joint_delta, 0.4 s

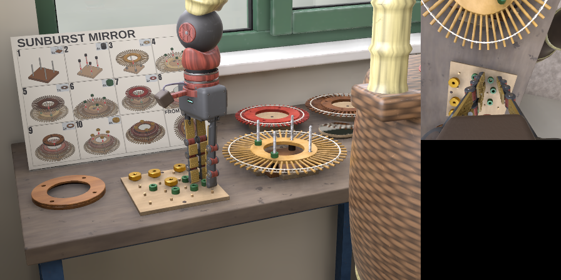R joints -43 26 47 91 0 15 113, 379 329 32, 0 0 -100, -94 -35 0, 28. Torso joints 320. Camera -647 569 474, 92 -23 -33, -25 -97 -3

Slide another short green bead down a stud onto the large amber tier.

R500501499499499502501481
